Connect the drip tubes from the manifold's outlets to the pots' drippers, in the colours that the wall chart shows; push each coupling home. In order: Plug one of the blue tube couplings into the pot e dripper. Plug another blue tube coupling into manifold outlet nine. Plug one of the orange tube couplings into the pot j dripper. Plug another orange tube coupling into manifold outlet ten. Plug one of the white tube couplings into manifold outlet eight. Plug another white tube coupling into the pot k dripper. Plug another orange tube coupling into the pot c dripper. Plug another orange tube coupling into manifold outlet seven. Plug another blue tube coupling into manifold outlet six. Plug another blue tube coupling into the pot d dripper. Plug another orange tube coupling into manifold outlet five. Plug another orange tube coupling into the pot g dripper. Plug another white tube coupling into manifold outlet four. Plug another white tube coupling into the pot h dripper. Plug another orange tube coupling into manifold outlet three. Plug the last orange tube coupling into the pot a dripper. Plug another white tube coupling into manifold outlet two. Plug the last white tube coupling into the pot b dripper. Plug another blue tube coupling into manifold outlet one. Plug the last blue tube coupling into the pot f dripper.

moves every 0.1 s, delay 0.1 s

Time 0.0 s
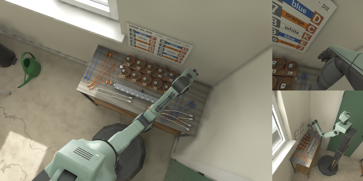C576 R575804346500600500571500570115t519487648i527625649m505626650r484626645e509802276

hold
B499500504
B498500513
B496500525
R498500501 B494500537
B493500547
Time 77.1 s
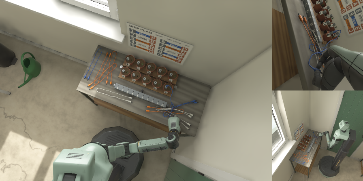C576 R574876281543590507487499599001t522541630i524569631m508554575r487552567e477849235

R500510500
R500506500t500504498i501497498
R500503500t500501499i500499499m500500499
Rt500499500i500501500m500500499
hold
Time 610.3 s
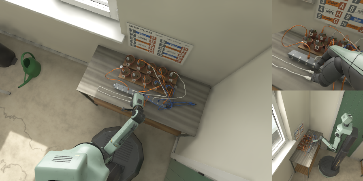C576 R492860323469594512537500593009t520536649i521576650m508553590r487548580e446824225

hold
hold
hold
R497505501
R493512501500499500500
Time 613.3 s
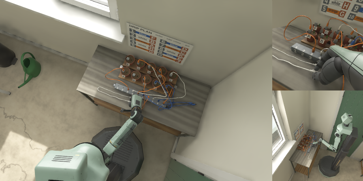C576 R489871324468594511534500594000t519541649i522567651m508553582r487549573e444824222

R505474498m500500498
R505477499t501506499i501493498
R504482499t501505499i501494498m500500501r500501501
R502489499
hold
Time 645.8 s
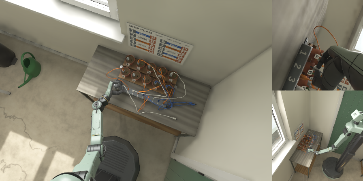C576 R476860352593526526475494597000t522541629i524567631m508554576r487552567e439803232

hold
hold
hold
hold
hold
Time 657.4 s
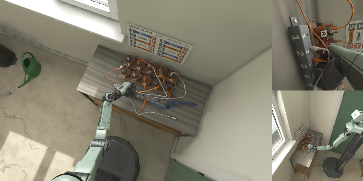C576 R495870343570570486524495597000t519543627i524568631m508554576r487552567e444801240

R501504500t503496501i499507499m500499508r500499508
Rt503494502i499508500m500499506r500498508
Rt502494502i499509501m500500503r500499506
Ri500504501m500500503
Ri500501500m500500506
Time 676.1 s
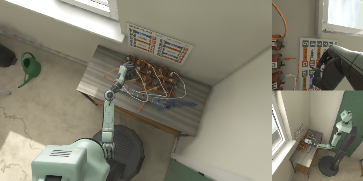C576 R499818371587532537482450585000t523541628i525567630m508554576r487551567e453816236

R494530506488490492500
R496531505488491492500
R498531503488492492500
R500528502490492493500
R502525501491493494500
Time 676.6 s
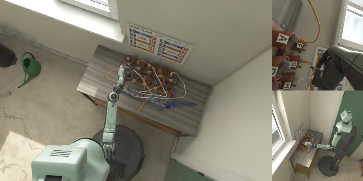C576 R496836374585527546459479589000t523541628i525567630m508554576r487551567e453816235

R502520500493495495500
R501514500496496496500t502509496i501492496
R501508499498498498500t502508497i501493497
Rt501505498i500495498m500500499
R500500500499500501500t501504498i500496498
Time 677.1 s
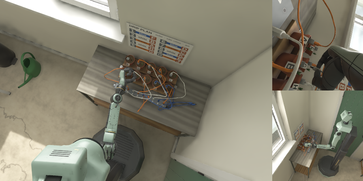C576 R496844374583524550451490587000t523541628i525567631m508554576r487551567e453816235

hold
Ri501495498m500500501
R499501500
R499504500499499498500
R500509501498499496500
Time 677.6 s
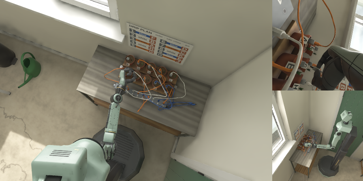C576 R496844374583525549451490587001t523541628i524567631m508554576r487551567e453816236

R500511501498499496500
R499511501
R500509500499500499500
R500507500
hold
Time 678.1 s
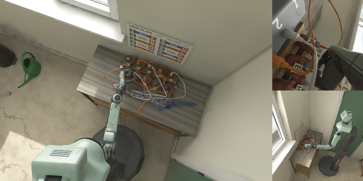C576 R496849375584522550450495586001t523541628i525567631m508554576r487551567e454816237

Ri501494497
Rt501506498
Rt501507498i501493496
Rt502510496i502490494r500500501
Rt503517492i504483489m500499501
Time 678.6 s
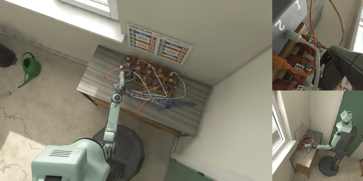C576 R496850375584522550450495586001t523541628i524567631m508554576r487551567e454816237

Rt504524486i505476483
Rt504525486
Rm500500499
R501503500r500500499
R501506499t504525485i505476483m500501499
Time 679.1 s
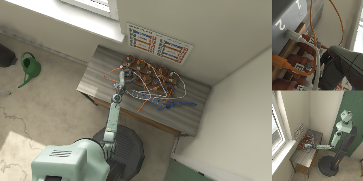C576 R496850375584522550450496586000t523542628i525566631m508553577r487551568e454816237

R501509499
R502511499
R502513498
R502515498
R502512498
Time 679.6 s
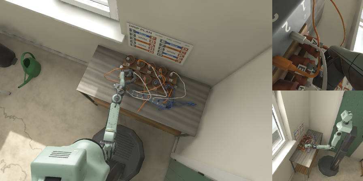C576 R496852374584522550450495586000t522543628i525567631m508554576r487551567e454816238

R502511498
hold
R502510498
R502509498
R501506499
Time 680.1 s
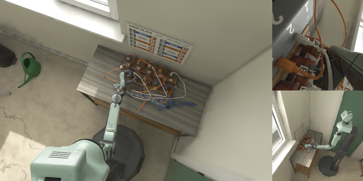C576 R496853375584522550450494586000t520543628i525567631m508554576r487551567e454816238

R499503500499500500500t504519490i504481488
Rt501507497i501493497
R500503500t500500499i500500501
Rt500499500i500501500
hold
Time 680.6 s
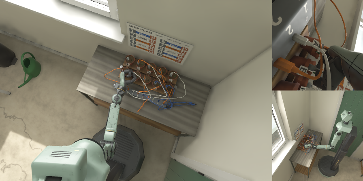C576 R496853374583523550450495586000t519542628i524567632m508554576r487551567e454816238

Rt501500500i500501499
Rt501498500i500503500
Rt502493500i499509499m500499504r500499503
Rt503492500i499509499m500498508r500498507
Rt502496500i499505499m500498509r500498509
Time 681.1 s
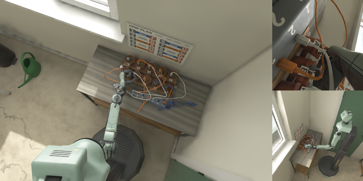C576 R496854374584522550450495586005t520538628i524572631m508554577r487551568e454816238

R499500500t501498501i500502500m500499508r500498508
R496497498i500501500m500500506r500499505
R492494495t500500501r500500503
R488489493
R485485492i499502500
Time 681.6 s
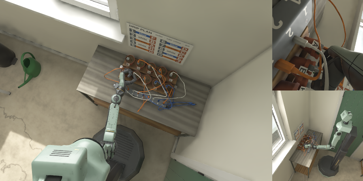C576 R495853373584523550450495586012t522533629i524577630m508552589r487548579e453816236

R487485493
R491487495t500500499i500501500m500500501
R495493497
hold
hold
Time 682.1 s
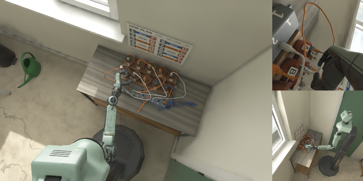C576 R489846370584523550450495586012t522534628i523579630m508552590r487549579e453816231

hold
hold
R500493500
R500485499499500501500
R500478499498500503500
R501474500498500504500
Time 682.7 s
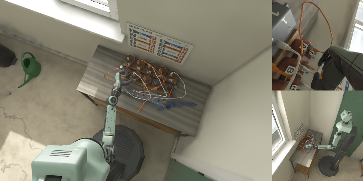C576 R489843370584523550450496586012t522534628i523579630m508552590r487549579e453816230

R506475501498500504500
R510477503498500504500
R515479505497500505500
R521483506496500506500
R525487507496500507500
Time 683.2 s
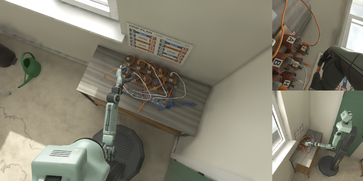C576 R493830371581532549450495586012t522534628i523579630m508552590r487549579e453816233

R528491509495500509500
R529495509494500510500
R527501508494500511500
R524508507495500510500
R520512506496500508500
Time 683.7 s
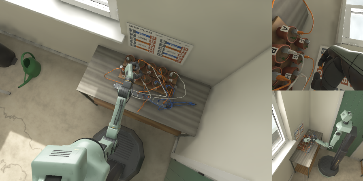C576 R508827375574550545450495587013t522534628i523579630m508552590r487549579e457815245

R515514504497501505500
R509514502498501502500
R504513501499500501500
R502510501
R502507500
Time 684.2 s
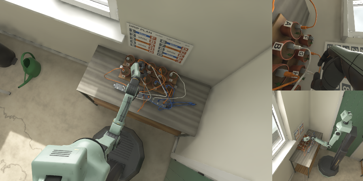C576 R514835377569559542451496587013t522534628i523579630m508552590r487549579e460815250

hold
hold
hold
R503503504
R506506509
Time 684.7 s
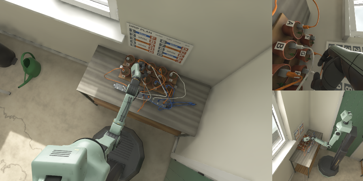C576 R515837377569559542451496587013t522534628i523579630m508552590r487549579e460815250

R509510513
R512512516
R513512516
R512510514
R511507510
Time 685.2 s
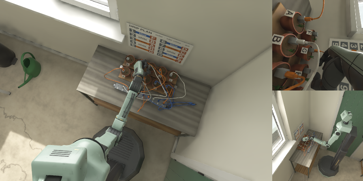C576 R521842385569559542451496587013t522534628i523579630m508552590r487549579e463813257

R511505507t500501500i500498500
R509503506
R507503504t501506498i501494498m500500497r500500498
R504502502t500502500i500498500m500501500r500500501
R501500501t501504499i501496499m500500499r500500499
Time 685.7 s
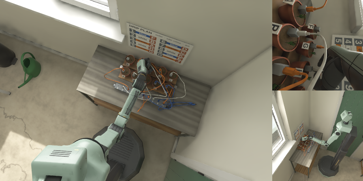C576 R526845388569559542451495587010t522536628i523577630m508552589r487549579e466812262

Rt500498501i500501501m500500502r500500501
Rt499500500i500498500m500500501
Rt500508497i501491496m500500498r500500498
Rt502518492i503482491m500499496r500500496
Rt500498501i500501501m500500501r500500501
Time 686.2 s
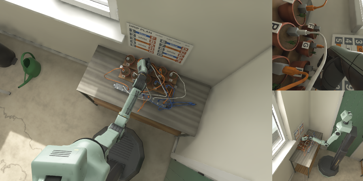C576 R526845389569559542451495587004t522539627i524572629m508552589r487549579e467811262

Rt500501500i500499501m500500502r500500502
Rt501511496i502490496m500501499r500501500
Rt503520490i504482490m500500496r500500496
Rt502516493i503485493
Rt502514494i503487494m500500496r500500497
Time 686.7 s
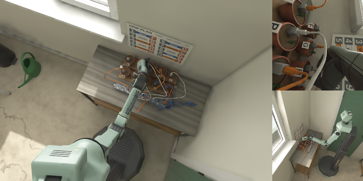C576 R526845389569559542451496587000t522542627i525568629m508552586r487549577e467811262

Rt502517492i503485492m500500496r500500497
Rt503520490i504482489m500500496r500500497
R501505499t502522488i502479487m500500496r500501497
R502508499t504524486i504477485m500500496r500501497
R501509499t504525486r500501497
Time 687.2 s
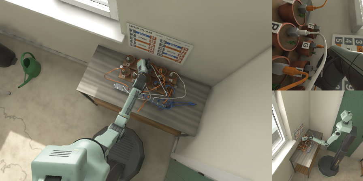C576 R526845388569559542451495587000t522543628i524568630m508552580r487549572e466812262

R501510499i505476484m500501497r500501497
R503510500
R504510500
R503511500
R502512499
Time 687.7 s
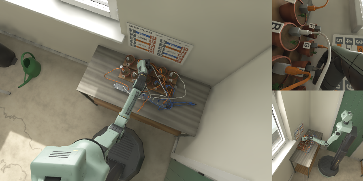C576 R526846388569558543451495587000t522544628i525569631m508553576r487551568e467811262

R502514499
R502515500
hold
hold
R501508501
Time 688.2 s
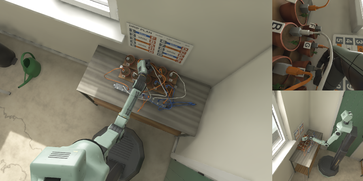C576 R526846388569558543451494587000t520544627i525569631m508553576r487551568e466811262

R500504502m500501500r500501500
R500503502t505517491i504482488m500500503r500500502
Rt503504498i501496496m500498508r500499506
Rt502495501i499506499m500499509r500496509
Rt502493501i499508500m499500507r500497508
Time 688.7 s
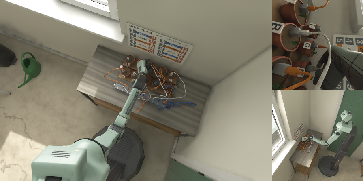C576 R526846388569559542451495587000t521543627i524569630m508552581r487550572e466812262

Rt502493502i499508501m499501507r500499506
Rt500496501i499504501m500499504
Rt500499500i500501500m500500503
Rt500498500i500501500
R497497499t500498500i500502500
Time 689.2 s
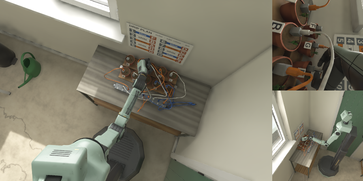C576 R526847389569559542451496587009t523536629i523577631m508552589r487548579e467811262

R494494497
R491492493
R488491488
R486491484
R485493482
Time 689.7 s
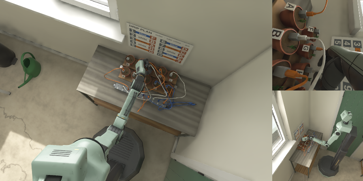C576 R521843385569559542451495587012t523534629i523579631m508552590r487548579e463813256

R487495484
R490497488
R495499494
hold
R500500500
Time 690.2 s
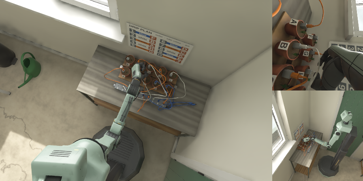C576 R516841378569559542451496587012t523534629i523579631m508552590r487548579e460815251

hold
R500498500
R499493499
R499488497
R498482494
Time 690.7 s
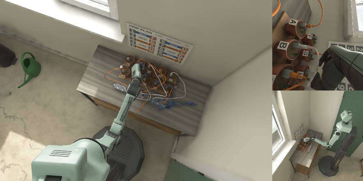C576 R516839378569559542451495587012t523534629i523579631m508552590r487548579e460815251

R498475493
R497471493
R498471492500501501500t500498500i500501500
R505478493502505503500t499495500i499505500
R514487494504510506500t500492500i499508500
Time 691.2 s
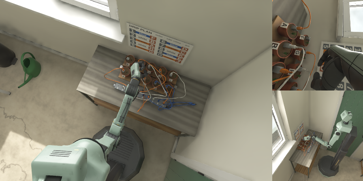C576 R515825374569559542452494588013t523533629i523580631m508552590r487548579e460815250

R519490494506512507500t499489502i498510501
R520490493506514508500t496489507i498510506
R521491492506515509500t496489512i498507509
R521491492507515508500t498490515i498510516
R521491492507514508500t500492512i499507513
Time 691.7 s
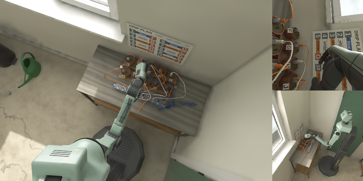C576 R524820370568565532474480595035t519519636i521593637m508552590r487548579e461815250

R522492492507514508500t503497507
R522493492507515508500t502500503i500501502
R522494492507515509500t501501501
R522495491507515508500t499499500
R521495491506515508500
